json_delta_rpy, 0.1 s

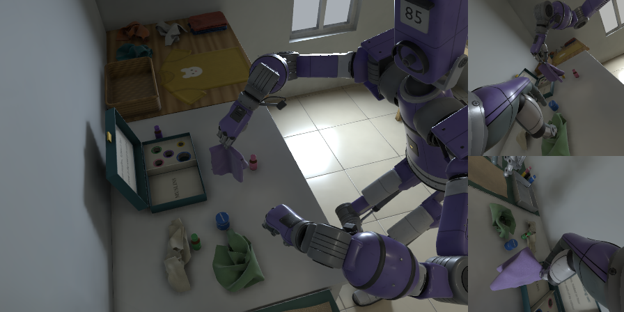R 599 -123 230, 25 -24 -94, 75 66 4, 0, tips 15 39 123, 17 54 124, 7 45 64, -10 43 56. L 550 189 203, 9 -25 -97, -33 91 -26, 29, tips 15 -16 125, 15 -77 125, 6 -44 75, -10 -40 66. Base. Camera 745 625 971, -14 -68 -72, -97 26 -5

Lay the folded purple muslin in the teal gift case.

{"right": {"position": {"x": 7.5, "y": -5.2, "z": 0.5}, "rotation": {"roll": 0.3, "pitch": -0.5, "yaw": -3.5}}, "left": {"grip": 0.31}}
